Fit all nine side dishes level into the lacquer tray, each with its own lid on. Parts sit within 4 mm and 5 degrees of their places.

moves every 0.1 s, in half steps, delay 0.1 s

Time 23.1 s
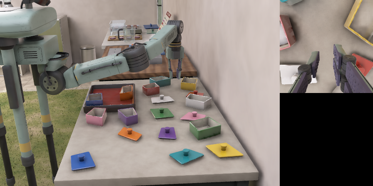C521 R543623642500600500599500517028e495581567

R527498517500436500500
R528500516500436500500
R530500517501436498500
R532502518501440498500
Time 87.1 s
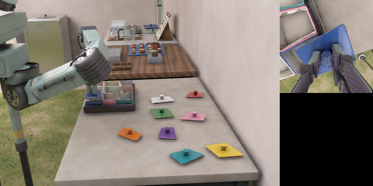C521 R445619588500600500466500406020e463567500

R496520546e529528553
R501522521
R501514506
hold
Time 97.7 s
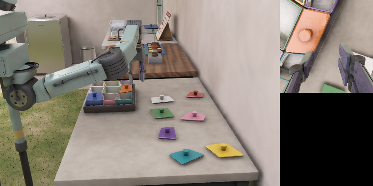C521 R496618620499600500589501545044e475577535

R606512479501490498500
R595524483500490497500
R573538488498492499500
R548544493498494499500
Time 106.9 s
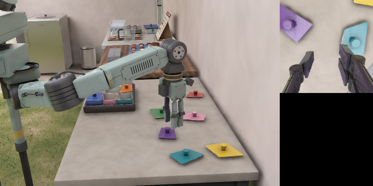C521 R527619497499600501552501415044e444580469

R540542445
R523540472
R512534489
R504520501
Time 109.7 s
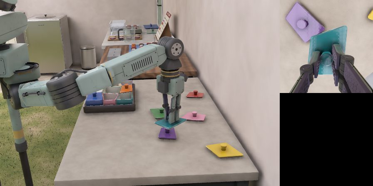C521 R523618510500600500571500430020e445579470

R448498607502472501500e514504511
R446500609502472501500
R446500609502472501500
R448500607502472501500
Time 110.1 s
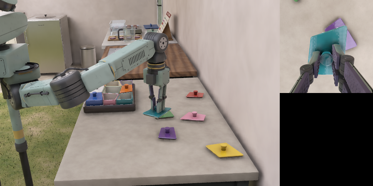C521 R513618532500600500583500445020e447578472

R448500607500472500500
R446500609500472500500
R446500609502472501500
R448498607502472501500
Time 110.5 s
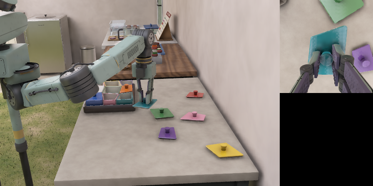C521 R502618554500600499593499463020e453577479

R448500607502472501500
R446500606500472500500
R446502606500472500500
R450504601500474500500
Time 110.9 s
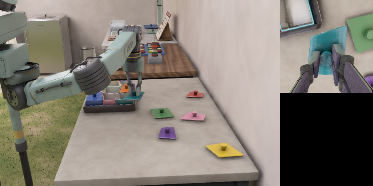C521 R491618577500600499598500482020e461575491

R454506597502476501500
R459508583502478501500
R469512563502484501500
R481518539503490500500
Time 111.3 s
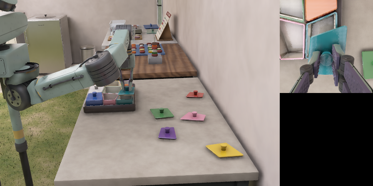C521 R482620596500600499600500499020e468573506

R492520516
R497514503500498500500
hold
hold
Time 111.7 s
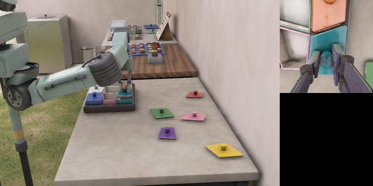C521 R480623599500600500600500502020e470575510

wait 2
R500506500
R500514500
R500520500
R500518500
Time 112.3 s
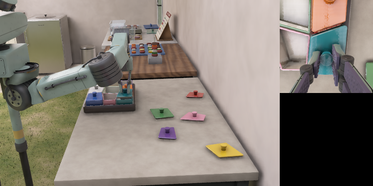C521 R480624599500600500600500502020e470575510

hold
R498504499500500500516
hold
hold
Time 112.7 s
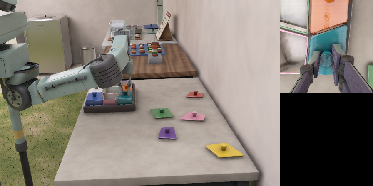C521 R480627599500600500600500502021e470576510

hold
hold
hold
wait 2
R500492500
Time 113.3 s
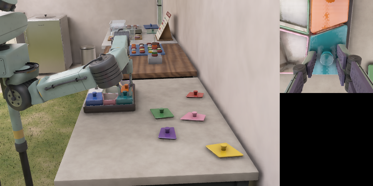C521 R480627599500600500600500502036e470576510

R500482500
R500468500
R500462500
R502464501
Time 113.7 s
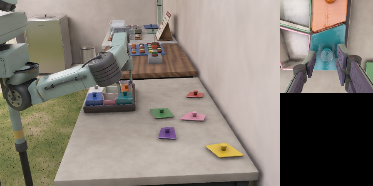C521 R480622599500600500600500502036e470575510

R500476500
R500488500
hold
hold
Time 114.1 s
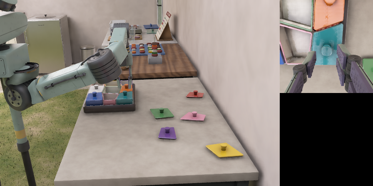C521 R480618599500600500600500502036e469572510

hold
B505501500
B517501500
B533502500
B545502500
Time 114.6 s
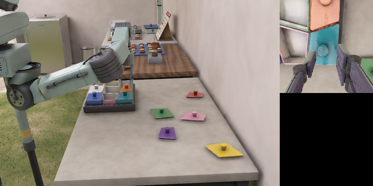C521 R483618599500600500600500502036e472572511

B547502500
B538502500
B522501500
hold
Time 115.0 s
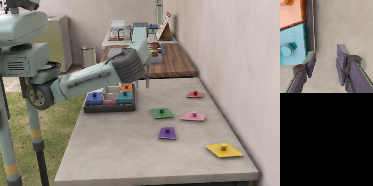C521 R502618599500600500600500502036e489572511

hold
hold
hold
hold
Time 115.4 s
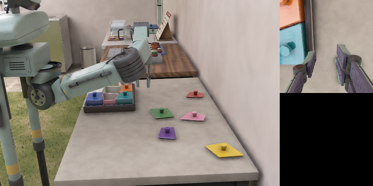C521 R501618599500600500600500502036e491572511

hold
R506500489
R515500476500498500508
R527500458
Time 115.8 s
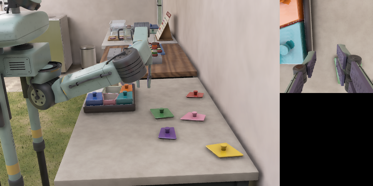C521 R502618598500600500600500502036e491572510

R539500441500496500500
R551500420500496500500
R559500406500494500500
R560500402500494500500
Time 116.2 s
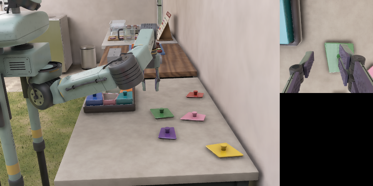C521 R511618585500600500600500505044e488575501

R564502397500494500500
R564500397500494500500e462490445
R566500399498494499500e463484454
R563498402498494499500e471498460
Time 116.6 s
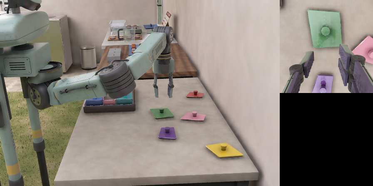C521 R524618564500600501600500510044e482577488

R565500400498494499500e478510467
R564502397498494499500
R563500399498494499500
R565500400500494500500
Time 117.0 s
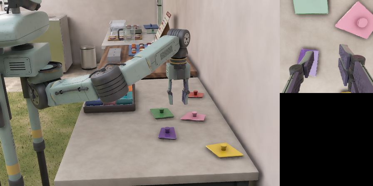C521 R537618543500600500599500514044e476578480

R565502400500494500500e488492490
R566502399498494499500e490482497
R564500397498494499500e496486502
R566502399498494499500e511504509
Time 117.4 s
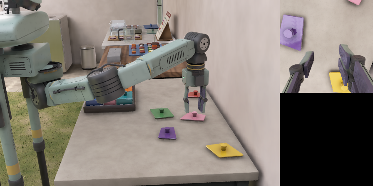C521 R550618522499600500598500519044e474577478

R563508402e515510513
R562516403498498499500
R560522409
R549532429
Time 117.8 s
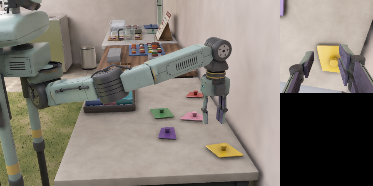C521 R563620501499600501598501521044e477579481

R535540451
R519540474
R509532492
R503518500
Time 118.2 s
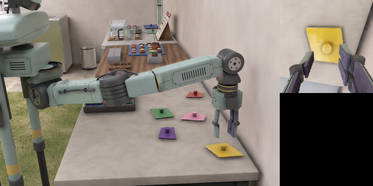C521 R569628491499600500598501521044e481583484

hold
R500500500
hold
R500502500
R500510500
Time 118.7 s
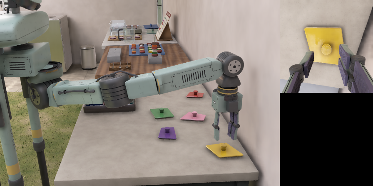C521 R569630491500600500598500521044e481584483

R499522502
R499536502
R500544500500500500490
R500538500
